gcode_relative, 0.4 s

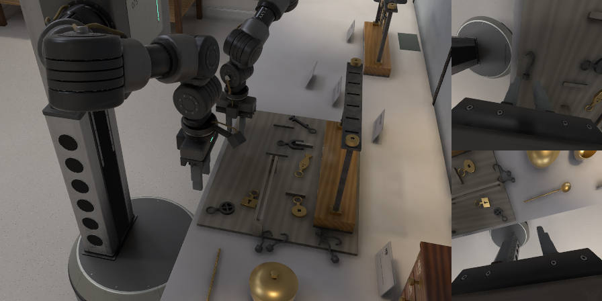R 369 -349 983, 0 0 -100, -4 -100 0, 42. L 361 53 809, 0 0 -100, 99 -10 0, 27. Base. Camera 578 -1038 1647, -17 75 -64, 97 23 1

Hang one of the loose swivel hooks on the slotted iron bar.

T1 G91 G1 X-1.2 Y-0.4 Z-0.2 A0.0 B0.0 C0.4 S41.7
T2 G91 G1 X0.0 Y-0.6 Z-1.6
